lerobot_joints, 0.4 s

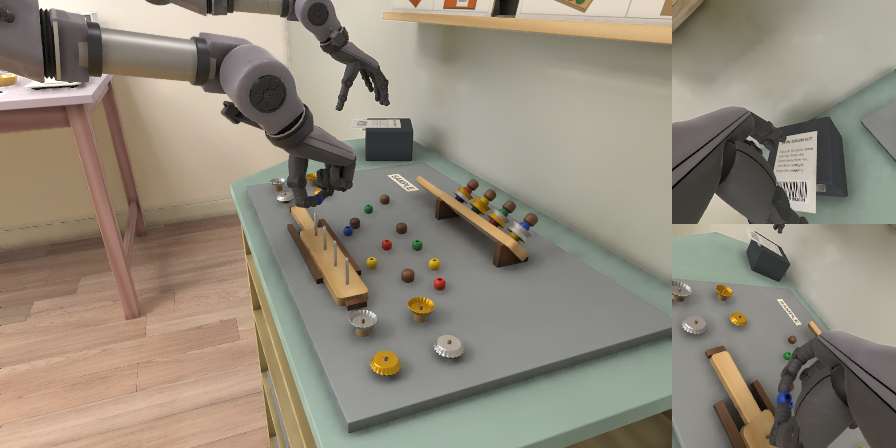R joints -20 25 100 36 -44 -21, 354 -372 66, 0 -1 -100, 94 33 0, 3, tips 15 32 108, 22 57 109, 5 44 65, -12 42 58, -28 39 52. L joints 31 -18 51 156 48 -165, 622 -26 130, 0 0 -100, -100 0 0, 96, tips 15 12 123, 26 -105 124, 5 -106 125, -16 -106 122, -40 -102 103. Torso joints 649. Base. Camera 97 -961 351, 39 81 -45, 90 -44 -2
{"right_j1.pos": -20.3, "right_j2.pos": 25.0, "right_j3.pos": 100.3, "right_j4.pos": 36.4, "right_j5.pos": -43.7, "right_j6.pos": -21.3, "right_grip.pos": 3, "right_thumb_x.pos": 15.2, "right_thumb_y.pos": 32.5, "right_thumb_z.pos": 108.0, "right_index_x.pos": 21.7, "right_index_y.pos": 56.6, "right_index_z.pos": 109.3, "right_middle_x.pos": 5.0, "right_middle_y.pos": 44.4, "right_middle_z.pos": 64.8, "right_ring_x.pos": -11.6, "right_ring_y.pos": 41.6, "right_ring_z.pos": 57.8, "right_little_x.pos": -27.5, "right_little_y.pos": 39.1, "right_little_z.pos": 52.0, "left_j1.pos": 31.0, "left_j2.pos": -17.9, "left_j3.pos": 51.3, "left_j4.pos": 155.6, "left_j5.pos": 47.7, "left_j6.pos": -164.9, "left_grip.pos": 100, "left_thumb_x.pos": 15.0, "left_thumb_y.pos": 12.0, "left_thumb_z.pos": 123.1, "left_index_x.pos": 25.9, "left_index_y.pos": -105.4, "left_index_z.pos": 124.4, "left_middle_x.pos": 5.0, "left_middle_y.pos": -106.2, "left_middle_z.pos": 125.3, "left_ring_x.pos": -16.1, "left_ring_y.pos": -106.3, "left_ring_z.pos": 121.7, "left_little_x.pos": -39.7, "left_little_y.pos": -102.0, "left_little_z.pos": 103.2, "t1.pos": 649.4, "forward.pos": 0.0, "left.pos": 0.0, "turn_left.pos": 0.0}

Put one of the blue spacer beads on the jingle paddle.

{"right_j1.pos": -23.9, "right_j2.pos": 29.1, "right_j3.pos": 100.8, "right_j4.pos": 38.0, "right_j5.pos": -39.5, "right_j6.pos": -17.7, "right_grip.pos": 0, "right_thumb_x.pos": 16.1, "right_thumb_y.pos": 36.0, "right_thumb_z.pos": 106.4, "right_index_x.pos": 21.7, "right_index_y.pos": 53.2, "right_index_z.pos": 107.3, "right_middle_x.pos": 5.0, "right_middle_y.pos": 44.6, "right_middle_z.pos": 64.8, "right_ring_x.pos": -11.5, "right_ring_y.pos": 41.3, "right_ring_z.pos": 58.0, "right_little_x.pos": -27.2, "right_little_y.pos": 38.9, "right_little_z.pos": 52.2, "left_j1.pos": 30.9, "left_j2.pos": -18.0, "left_j3.pos": 51.4, "left_j4.pos": 155.5, "left_j5.pos": 47.7, "left_j6.pos": -164.9, "left_grip.pos": 100, "left_thumb_x.pos": 15.0, "left_thumb_y.pos": 12.0, "left_thumb_z.pos": 123.1, "left_index_x.pos": 25.9, "left_index_y.pos": -105.4, "left_index_z.pos": 124.4, "left_middle_x.pos": 5.0, "left_middle_y.pos": -106.2, "left_middle_z.pos": 125.3, "left_ring_x.pos": -16.1, "left_ring_y.pos": -106.3, "left_ring_z.pos": 121.7, "left_little_x.pos": -39.7, "left_little_y.pos": -102.0, "left_little_z.pos": 103.2, "t1.pos": 649.4, "forward.pos": 0.1, "left.pos": 0.1, "turn_left.pos": 0.0}
